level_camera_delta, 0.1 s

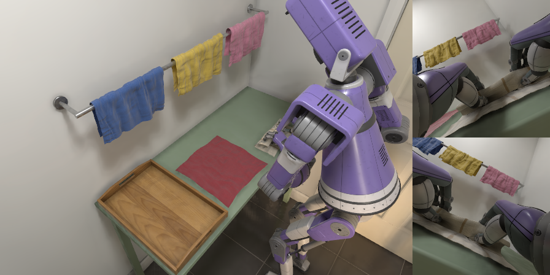R 358 941 1100, -76 54 38, -41 -84 36, 9, tips 15 31 125, 22 56 127, 3 55 127, -13 51 123. L 290 941 1019, -48 54 69, 41 84 -36, 7, tips 14 -31 125, 21 -53 126, 4 -52 126, -14 -51 123. Base. Camera 972, -1 68 74, 100 2 0

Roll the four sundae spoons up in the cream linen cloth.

R500500500495500494553t500473500i500528501m500535499r499537500 L499499501495499494557t501528500i500464500m500464500r499463500
